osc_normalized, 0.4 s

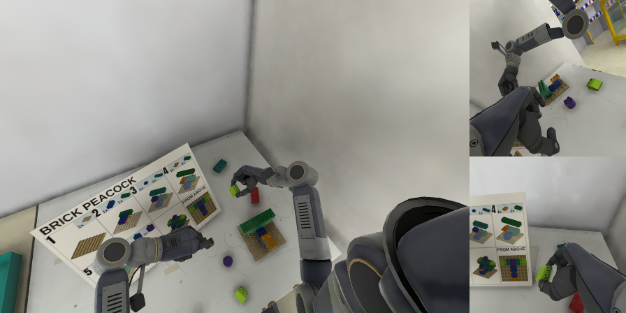R 428 -116 125, -11 63 -77, 98 18 0, 14, tips 15 28 124, 15 68 125, 6 45 62, -10 43 56, -22 42 51. L 279 40 77, 3 -34 -94, -9 94 -34, 29, tips 16 -16 107, 16 -77 107, 6 -44 74, -10 -40 66, -21 -39 59. Base. Head -15 50. Camera 106 -21 711, 61 -17 -77, -27 -96 0

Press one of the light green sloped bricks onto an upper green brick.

[-0.494, -0.043, -0.012, 0.000, 0.000, 0.000, 1.00, 0.000, 0.000, 0.000, 0.000, 0.000, 0.000, 0.000, 0.000, 0.000, 0.000, 0.000, 0.000, 0.000, 0.000, 0.000, 0.000, 0.000, 0.000, 0.000, 0.000, 0.000, 0.39, 0.000, 0.000, 0.000, 0.000, 0.000, 0.000, 0.000, 0.000, 0.000, 0.000, 0.000, 0.000, 0.000, 0.000, 0.000, 0.000, 0.000, 0.000, 0.000, 0.000]
